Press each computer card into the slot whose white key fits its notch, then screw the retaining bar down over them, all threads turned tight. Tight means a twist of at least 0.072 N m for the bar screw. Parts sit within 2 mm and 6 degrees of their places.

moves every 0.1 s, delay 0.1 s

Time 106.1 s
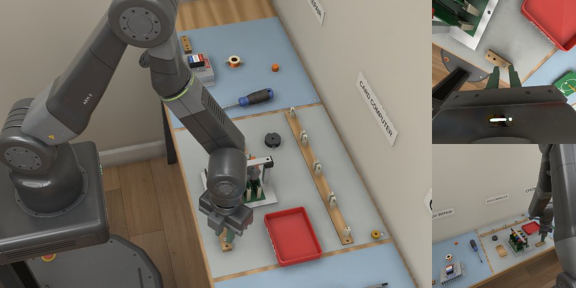C550 R504770406500600499580500440020e472627425

R500508501
R500510500
R499509500
R499505500
hold
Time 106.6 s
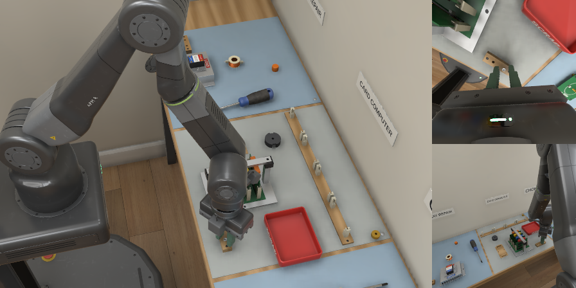C550 R505774406500600499580500440020e475630425

hold
R499499500501500500480
hold
R499500500
hold
hold
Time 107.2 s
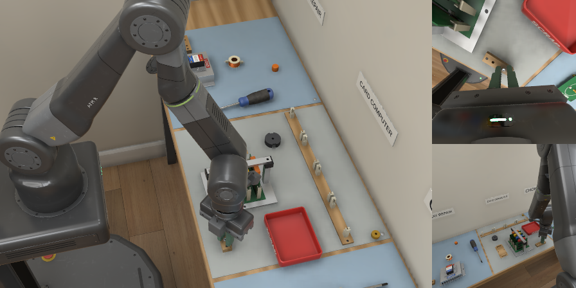C550 R505774406500600500580500440008e475630425

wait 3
R499492501
R499484501500499500500
R498480500499495499500
R499480500500490499500
R499477501500486500500
